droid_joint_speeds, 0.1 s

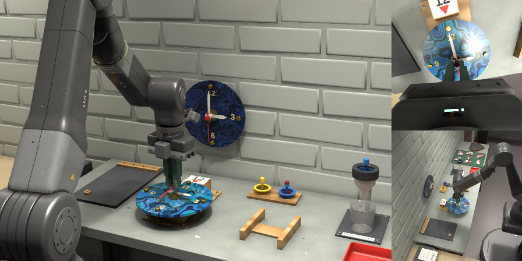R joints -10 40 90 0 50 -162, 547 20 87, 0 0 -100, -13 -99 0, 12. Torso joints 482. Base. Camera -513 -598 649, 84 44 -33, 45 -89 -4

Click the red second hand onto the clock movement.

[0.00, 0.01, 0.00, 0.00, 0.01, 0.00, 0.75, 0.000, 0.000, 0.000, 0.00]
